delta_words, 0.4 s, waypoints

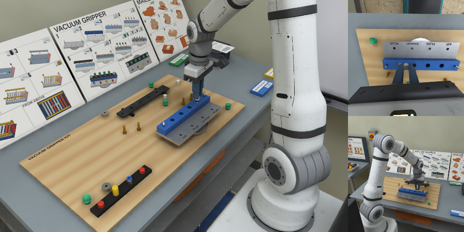R 83 568 881, 1 100 1, -55 1 -84, 13. Base. Camera 680, 0 60 80, 100 -1 0

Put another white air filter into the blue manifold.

R left 26 down 19 near 13 cw 6 close 12 B500500500
